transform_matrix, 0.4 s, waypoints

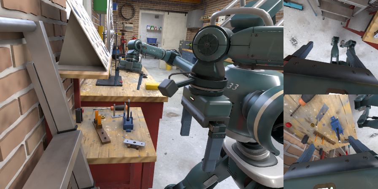R 434 -309 193, 19 32 -93, -95 31 -8, 110. L 320 266 227, 0 0 -100, 0 -100 0, 110. Base. Camera 491 575 444, -15 -94 -32, -99 13 6
right matrix: -0.258 -0.948 0.186 0.434 -0.897 0.307 0.318 -0.309 -0.358 -0.084 -0.930 0.193; gripper: 0.110
left matrix: 1.000 0.000 0.000 0.320 0.000 -1.000 -0.001 0.266 0.000 0.001 -1.000 0.227; gripper: 0.110
base: 0.000 0.000 0.000

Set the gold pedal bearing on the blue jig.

right matrix: -0.455 -0.864 0.216 0.425 -0.786 0.504 0.358 -0.332 -0.418 -0.007 -0.908 0.180
left matrix: 1.000 0.000 0.000 0.320 0.000 -1.000 0.000 0.266 0.000 0.000 -1.000 0.227
